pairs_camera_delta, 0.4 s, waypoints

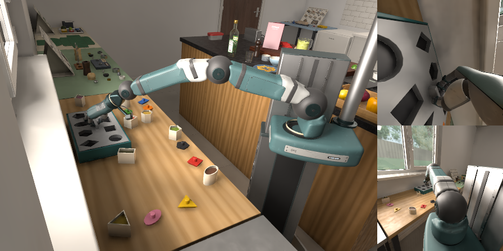R -397 -12 1164, -34 46 82, -88 14 -44, 7, tips 14 35 124, 24 57 125, 7 58 125. Base. Camera 643, 5 -87 -48

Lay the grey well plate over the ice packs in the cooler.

position x=+0 y=+1 z=+0 rotation rx=-0.1 ry=+0.0 rz=-0.1 grip=+13 thumb thumb_x=+0 thumb_y=-7 thumb_z=-1 index index_x=+0 index_y=+8 index_z=+0 middle middle_x=+0 middle_y=+7 middle_z=-1 | base forward=+0 left=+0 turn_left=+0.0
